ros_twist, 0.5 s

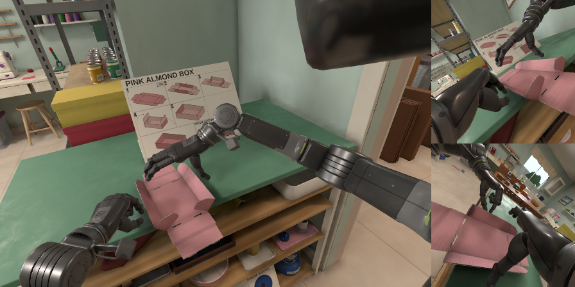R 603 -31 905, 7 30 -95, 23 92 31, 96, tips 15 -36 107, 21 130 107, 4 130 108, -12 131 104, -31 125 83. L 567 94 882, 34 -45 -83, -75 40 -53, 0, tips 15 -35 124, 16 -58 125, 6 -43 74, -10 -40 66, -21 -39 60. Camera 117 113 1319, 74 -42 -52, -53 -85 -7

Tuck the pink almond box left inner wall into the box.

right_twist: {linear: {x: 0.001, y: 0.037, z: -0.023}, angular: {x: -0.07, y: 0.01, z: 0.00}}
right_gripper: {position: 0.096}
right_thumb: {thumb_x: 0.000, thumb_y: 0.000, thumb_z: 0.000}
right_index: {index_x: 0.000, index_y: 0.000, index_z: 0.000}
right_middle: {middle_x: 0.000, middle_y: 0.000, middle_z: 0.000}
right_ring: {ring_x: 0.000, ring_y: 0.000, ring_z: 0.000}
right_little: {little_x: 0.000, little_y: 0.000, little_z: 0.000}
left_twist: {linear: {x: -0.003, y: -0.040, z: 0.004}, angular: {x: 0.00, y: 0.00, z: 0.00}}
left_gripper: {position: 0.000}
left_thumb: {thumb_x: 0.000, thumb_y: 0.000, thumb_z: 0.000}
left_index: {index_x: 0.000, index_y: 0.000, index_z: 0.000}
left_middle: {middle_x: 0.000, middle_y: 0.000, middle_z: 0.000}
left_ring: {ring_x: 0.000, ring_y: 0.000, ring_z: 0.000}
left_little: {little_x: 0.000, little_y: 0.000, little_z: 0.000}
